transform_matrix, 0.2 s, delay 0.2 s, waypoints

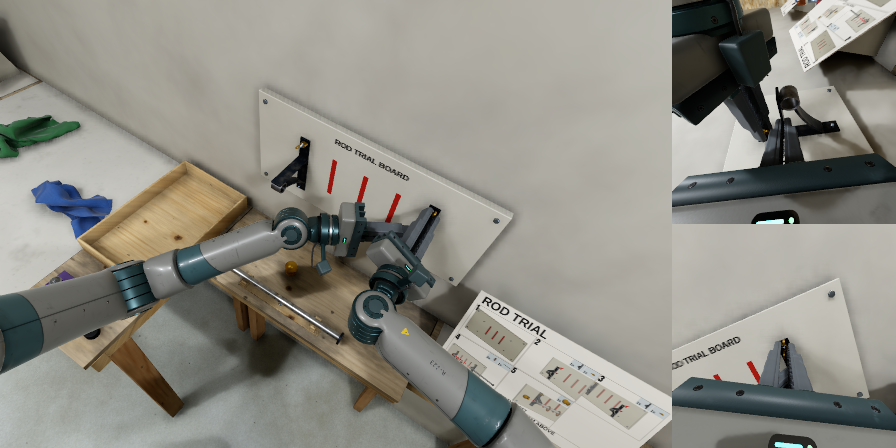R 773 -68 379, 100 6 -1, 5 -85 -52, 12. L 756 -60 336, 60 -80 1, 0 -1 -100, 4. Base. Camera 231 -115 951, 56 25 -79, 56 -82 14
right matrix: 0.041 0.049 0.998 0.773 -0.515 -0.855 0.063 -0.068 0.856 -0.517 -0.010 0.379; gripper: 0.012
left matrix: -0.799 0.002 0.601 0.756 -0.601 -0.006 -0.799 -0.060 0.002 -1.000 0.006 0.336; gripper: 0.004
base: 0.000 0.000 0.000

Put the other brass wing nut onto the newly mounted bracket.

right matrix: 0.035 0.048 0.998 0.773 -0.530 -0.846 0.060 -0.068 0.847 -0.531 -0.004 0.379; gripper: 0.007
left matrix: -0.793 0.004 0.609 0.757 -0.609 -0.008 -0.793 -0.058 0.001 -1.000 0.009 0.336; gripper: 0.016
